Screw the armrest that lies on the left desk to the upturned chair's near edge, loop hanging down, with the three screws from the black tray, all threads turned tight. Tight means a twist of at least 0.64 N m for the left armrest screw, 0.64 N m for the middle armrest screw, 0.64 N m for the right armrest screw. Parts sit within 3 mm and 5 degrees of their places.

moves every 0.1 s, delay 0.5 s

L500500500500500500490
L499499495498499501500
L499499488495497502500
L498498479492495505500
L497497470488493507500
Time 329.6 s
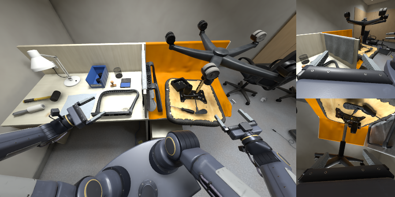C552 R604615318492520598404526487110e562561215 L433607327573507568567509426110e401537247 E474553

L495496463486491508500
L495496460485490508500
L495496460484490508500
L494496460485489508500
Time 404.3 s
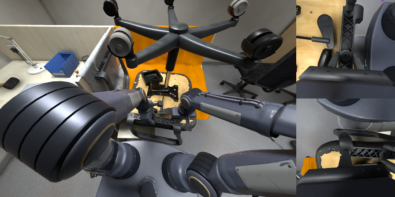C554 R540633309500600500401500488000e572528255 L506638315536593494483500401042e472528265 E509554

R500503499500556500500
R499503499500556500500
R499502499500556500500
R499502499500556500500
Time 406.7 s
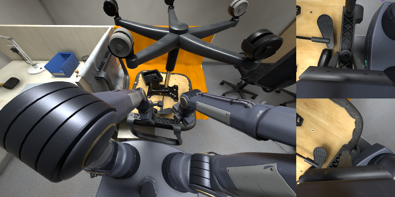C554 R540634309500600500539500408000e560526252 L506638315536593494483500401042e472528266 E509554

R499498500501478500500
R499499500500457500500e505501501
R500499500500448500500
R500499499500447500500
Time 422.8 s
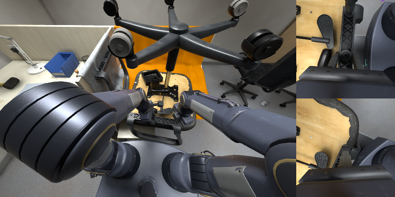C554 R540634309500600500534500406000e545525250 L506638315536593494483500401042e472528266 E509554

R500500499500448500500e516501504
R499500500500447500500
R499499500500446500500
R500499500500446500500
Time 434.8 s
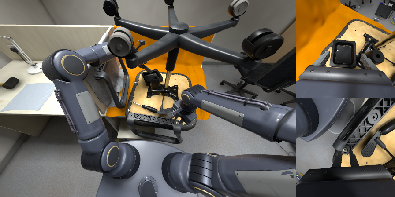C554 R540628309500600500432500574023e570527250 L499608402561576522534500406101e434545318 E509554

R500492509503537515500
R500491509501539517500
R500490509499539518500
R500490510498540520500
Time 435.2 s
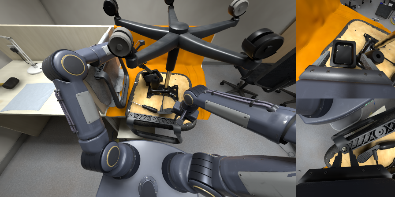C554 R540627311494600504416493554023e575529248 L499608402561576522534500406101e434545318 E509554

R500491509496538520500e516509488
R500490509494536521500e513508490
R499490509492535523500e509506491
R500490509490534524500e506505491
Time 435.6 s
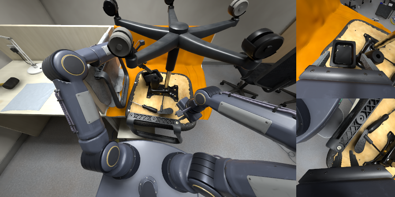C554 R540624315476596515461476589023e584532241 L499608402561576522534500406101e434545318 E509554

R500490508489533525500e505504492
R500489509488532525500e504503494
R500489508487529525500
R500490508486526524500
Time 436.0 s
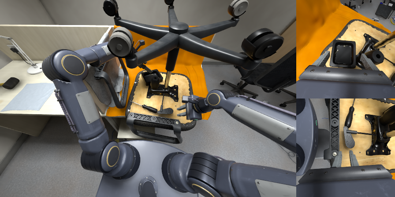C554 R540619319459587527523481595023e589536236 L499608402561576522534500406101e434545318 E509554

R501492506489520520500
R501494504493513513500
R500497501496506507500
hold
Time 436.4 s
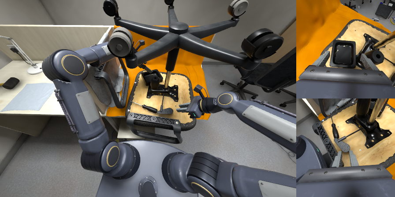C554 R540615324444574537568515572023e591538234 L499608402561576522534500406101e434546318 E509554

hold
hold
hold
hold
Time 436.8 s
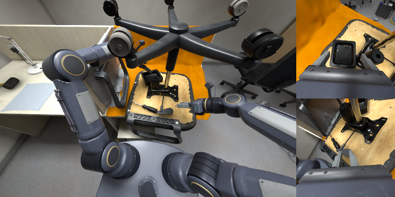C554 R540612326437564543576543548023e591538233 L499608402561576522534500406101e434546318 E509554

hold
hold
hold
R499499498
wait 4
B502500500
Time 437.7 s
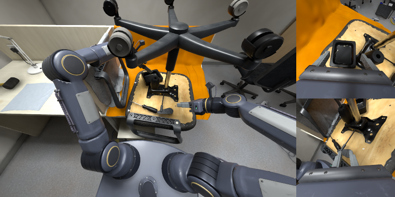C554 R540612326436564543576544548023e591538233 L499608402561576522534500406101e434545318 E509554

hold
B502500500
hold
B502500500
hold
B503500500
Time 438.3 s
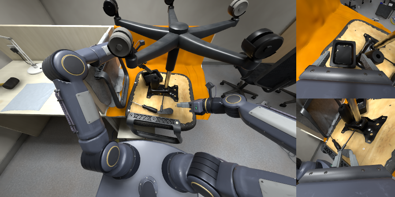C554 R540612326436564543576544548023e592538234 L499608402561576522534500406101e434546318 E509554

B503500500
B504500500
B504500500
B505500500
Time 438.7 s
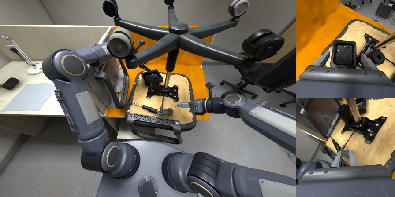C554 R540612326436564543576544548023e592538234 L499608402561576522534500406101e434545318 E509554

B505500500
B505500500
B505500500
B505500500
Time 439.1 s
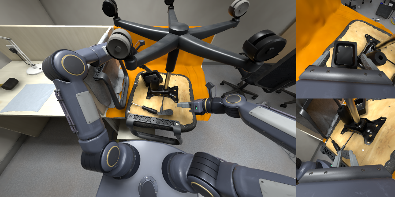C554 R540612326436564543576544548023e592538234 L499608402561576522534500406101e434546318 E509554

B505500500
B506500499
B494500499
B487501499
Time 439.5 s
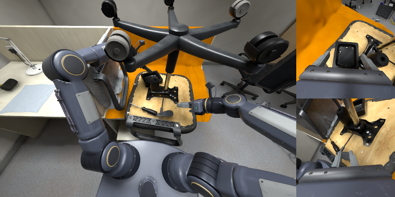C554 R540612326436564543576544548023e592538234 L499608402561576522534500406101e434546318 E509554

hold
hold
hold
hold
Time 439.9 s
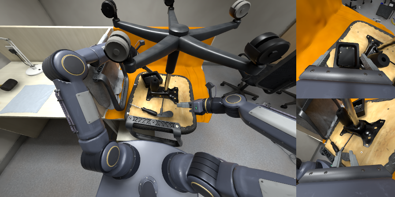C554 R540612326436564543576544548023e591538233 L499608402561576522534500406101e434546318 E509554

hold
hold
hold
hold
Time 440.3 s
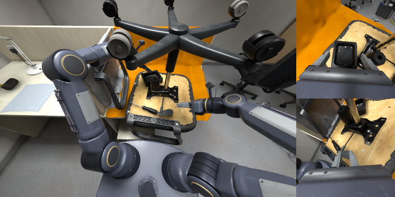C554 R540612326436564543576544548023e591538233 L499608402561576522534500406101e434546318 E509554

hold
hold
hold
hold
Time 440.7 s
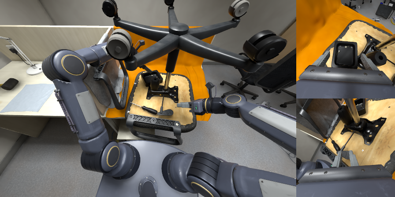C554 R540612326436564543576544548023e592538233 L499608402561576522534500406101e434545318 E509554

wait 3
B499500500
B497500500
B495500500
B495500500
hold
B502500500
hold
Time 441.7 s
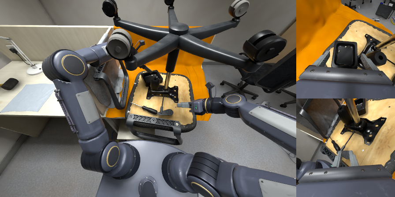C554 R540612326436564543576544548023e591538233 L499608402561576522534500406101e433545317 E509554

hold
hold
hold
L500502500504506503460
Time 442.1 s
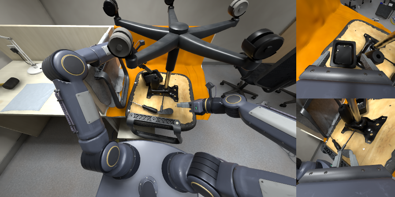C554 R540612326436564543576544548023e592538234 L499608402561576522534500406101e434546319 E509554

L501504501508513507460
L502507502512522512460
L502509502514529515500
L502510502515533516460
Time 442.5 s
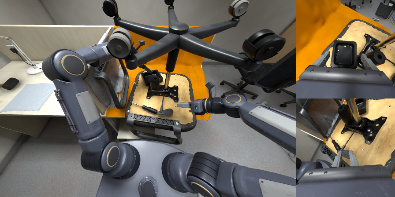C554 R540612326436564543576544548023e592538233 L499608402561576522534500406101e434545318 E509554

L502510502516535515460
L502510503515536514460
L501510503513536514460
L502510503512538514460
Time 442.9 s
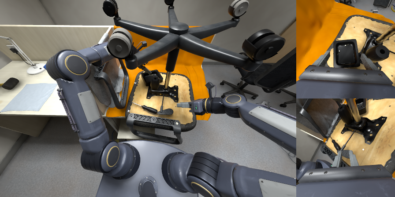C554 R540612326436564543576544548023e592538233 L499610403556581518509516402087e436548322 E509554

L502509502510538512500
L501510502509539511500
L502510503508540511500
L503510504507539510500
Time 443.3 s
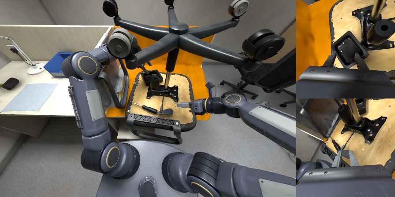C554 R540612326436564543576544548023e592538233 L500615404544589511453533418047e442554328 E509554

L502510505505536508500
L504509508503527506500
L505509512502517504500
L506509513501509502500
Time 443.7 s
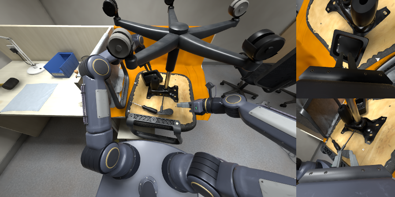C554 R540612326436564543576544548023e592538233 L501620406531595502411530464014e449561335 E509554

L506508512500504500500
L504504507500501500500
hold
hold
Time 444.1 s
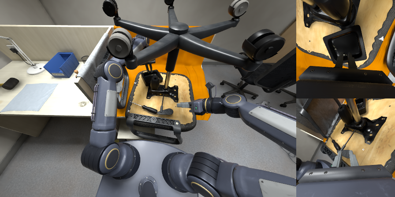C554 R540612326436564543576544548023e591538233 L503624409520598496403520511014e460572341 E509554

hold
hold
hold
hold
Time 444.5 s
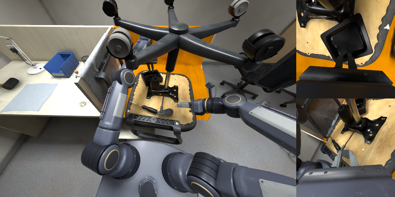C554 R540612326436564543576544548023e591538233 L505627413519598495403519516014e468583343 E509554

hold
hold
L499499498
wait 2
L499500499
hold
L499501498
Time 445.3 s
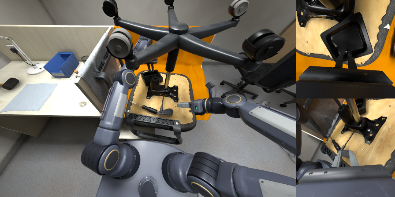C554 R540612326436564543576544548023e591538233 L505627413519598495403519516014e468582343 E509554

L500506498500502500500
L500511498500504500500
L501514498
L501512498
L501506498
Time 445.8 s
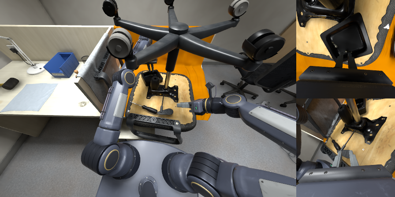C554 R540612326436564543576544548023e591538233 L505627413518598495403519516014e467581343 E509554

L500501499
hold
hold
L499500498
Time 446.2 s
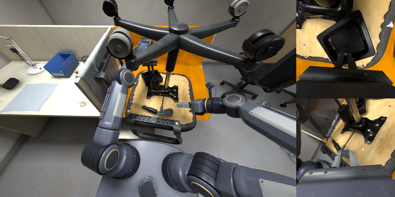C554 R540612326436564543576544548023e591538233 L505633413518598494404519520014e466581343 E509554

L500502498
L500504499
L500504499
L500503499
L500502499
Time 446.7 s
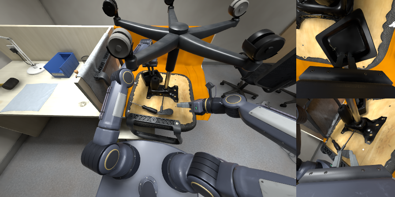C554 R540612326436564543576544548023e591538233 L505633413518598494404519520014e465581343 E509554

L500503498
L500503498
L500502499
L499499499
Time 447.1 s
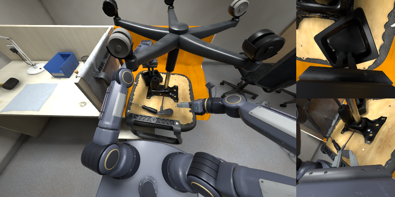C554 R540612326436564543576544548023e591538233 L506635413518598494404519520014e465581344 E509554

hold
hold
hold
hold
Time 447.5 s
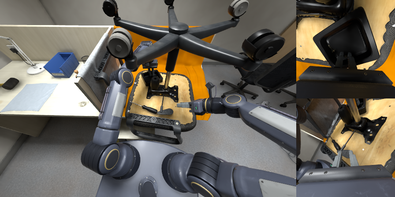C554 R540612326436564543576544548023e591538233 L506636413518598495404519520014e465581344 E509554

hold
hold
hold
hold
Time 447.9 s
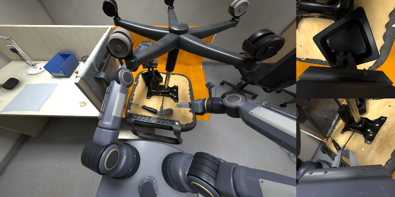C554 R540612326436564543576544548023e591538233 L506636413518598494404519520014e465581344 E509554

L500499499500500500493
hold
hold
hold
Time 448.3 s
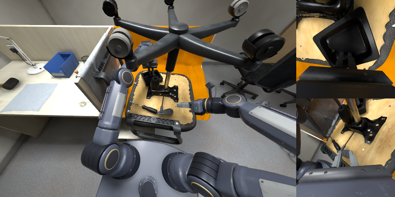C554 R540612326436564543576544548023e591538233 L506636413518598494404519520014e465581344 E509554

hold
hold
hold
hold
L501500495
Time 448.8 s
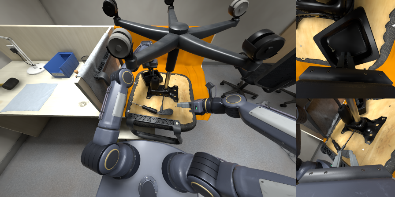C554 R540612326436564543576544548023e591538233 L506636413518598494404519520005e465582344 E509554

L503500491500497500500
L503500492499489501500
L501501495498481503497
L500501499498471504500
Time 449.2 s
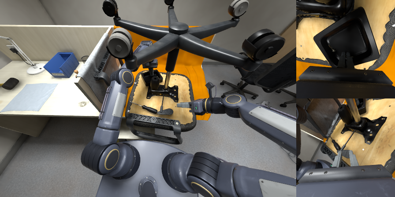C554 R540612326436564543576544548023e591538233 L506636413518598494404519520004e465581344 E509554

L499501501498463505500
L497501502499459505500
L497502502499458505506
L497502502500458504500
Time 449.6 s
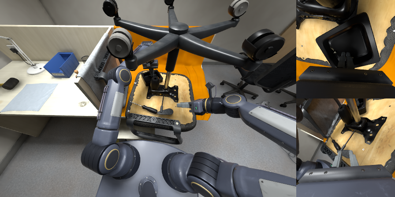C554 R540612326436564543576544548023e591538233 L507635411517598496402518509004e463576342 E509554

L497502502501458503500
L496502502501458503500
L497502501502458502500
L498502501503458501500
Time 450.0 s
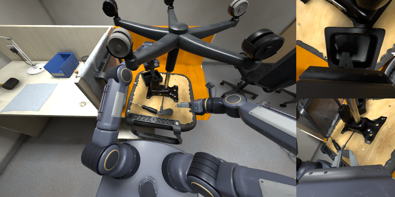C554 R540612326436564543576544548023e591538233 L507635411511599501411511456000e466573340 E509554

L498502501503458501500
L498502501503460500500
L498501501504463500500
L498501501504471500500
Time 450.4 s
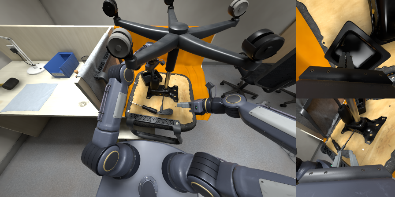C554 R540612326436564543576544548023e591538233 L506635412504600508453509412003e469570338 E509554

L499501500503481499512
L499501500502489499500
hold
hold
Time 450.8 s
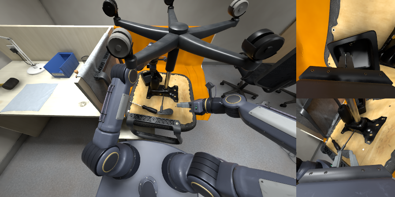C554 R540612326436564543576544548023e591538233 L506635413497599513512513402003e473568335 E509554

hold
hold
hold
hold
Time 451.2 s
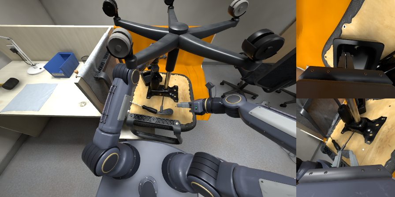C554 R540612326436564543576544548023e591538233 L506636413494599516536517408002e475567334 E509554

hold
hold
hold
hold
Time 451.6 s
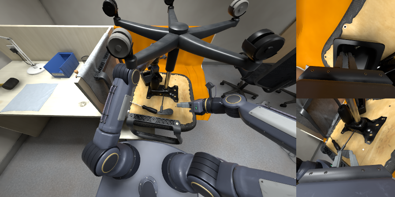C554 R540612326436564543576544548023e591538233 L506636413494599516536517408014e475567334 E509554

L500491498
L500482497500502501506
L500480496500508502500
L499483496499515504500
L499486496497526506500
L499489496496535508500
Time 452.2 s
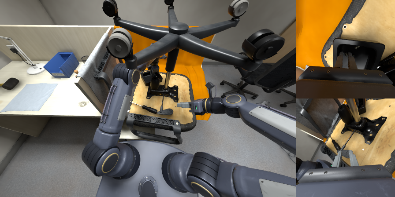C554 R540612326436564543576544548023e591538233 L506635413494599515536517408014e475567334 E509554

L497490496496539510500
L497489496496540510500e498501501
L498488496495541509500
L497489496494540510500
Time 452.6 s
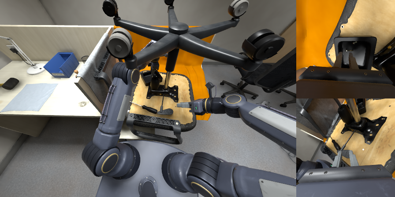C554 R540612326436564543576544548023e591538233 L506627412492598515512516402020e475565333 E509554

L498490496493540510500
L498490496493541509500
L498492496493540508500
L498493496492540508500
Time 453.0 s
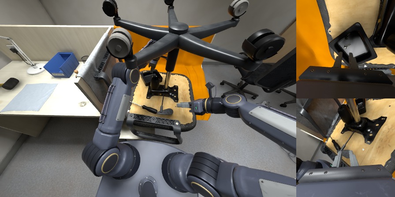C554 R540612326436564543576544548023e591538233 L505623411487598515452507412020e474565333 E509554

L499495497492540508500
L499496497492541507500
L499498497491540506500
L500500498491541506500
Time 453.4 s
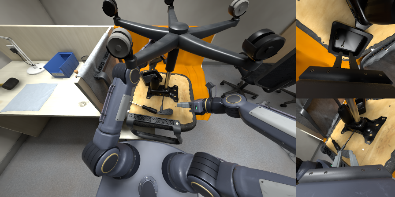C554 R540612326436564543576544548023e591538233 L504619409482597515411491456020e475565333 E509554

L501503498492541505500
L501503498492540504500
L500504498492541503500
L501505499492541503500
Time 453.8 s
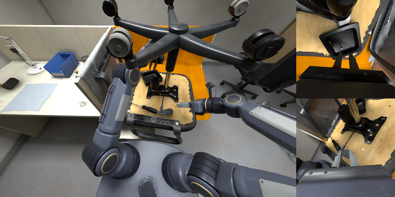C554 R540612326436564543576544548023e591538233 L504617408481597514404478516020e475566333 E509554

L501505499493541503500
L502506498493541503500
L502505498494541503500
L501506499494541503500
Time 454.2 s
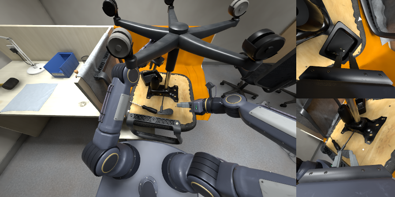C554 R540612326436564543576544548023e591538233 L505619408483598513433479571020e473566334 E509554

L501506499494541502500
L501506499494541502500
L501505498495542502500e491504505
L502506498496542502500
